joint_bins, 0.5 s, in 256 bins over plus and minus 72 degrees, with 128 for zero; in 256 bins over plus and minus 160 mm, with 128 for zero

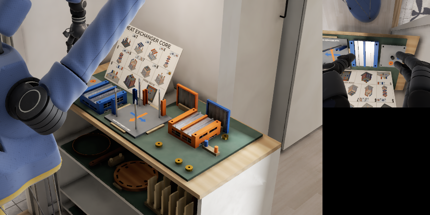R joints 126 0 -99 109 -69 31 111, 534 228 238, 0 0 -100, 0 100 0, 111, tips 0 -71 177, 15 63 178, -15 63 178. Torso joints 609. Camera -580 -1558 1247, 57 64 -52, 75 -67 0

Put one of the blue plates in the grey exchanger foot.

116 135 113 133 134 111 121 124 128 139 128 128 113 120 128 113 120 128
